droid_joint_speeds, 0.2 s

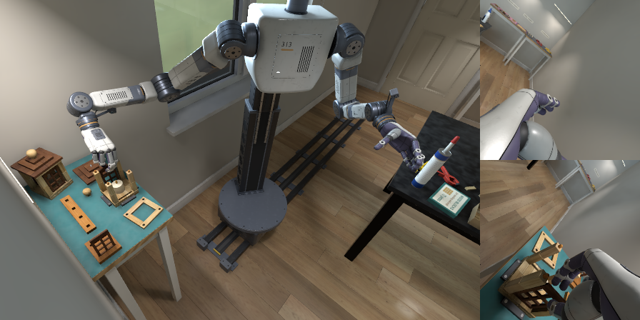R joints -25 42 65 74 85 -90 -101, 251 -689 116, 25 -15 -96, 74 67 9, 20, tips 15 29 125, 23 64 125, 6 64 125, -10 40 65, -22 39 59. L joints -7 23 -1 134 11 -40 99, 528 206 319, 69 -71 -13, -72 -69 -1, 96, tips 15 12 123, 21 -106 124, 4 -106 125, -13 -107 122, -28 -104 102. Torso joints 802. Base. Camera 971 -423 815, -68 21 -70, 22 97 8

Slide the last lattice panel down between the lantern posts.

[-0.06, 0.09, 0.14, 0.18, 0.06, -0.14, 0.24, 0.79, 0.000, 0.000, 0.000, 0.000, 0.000, 0.000, 0.000, 0.000, 0.000, 0.000, 0.000, 0.000, 0.000, 0.000, 0.000, 0.00, 0.00, 0.00, 0.00, 0.00, 0.00, 0.00, 0.00, 0.000, 0.000, 0.000, 0.000, 0.000, 0.000, 0.000, 0.000, 0.000, 0.000, 0.000, 0.000, 0.000, 0.000, 0.000, 0.000, 0.000, 0.000, 0.00]
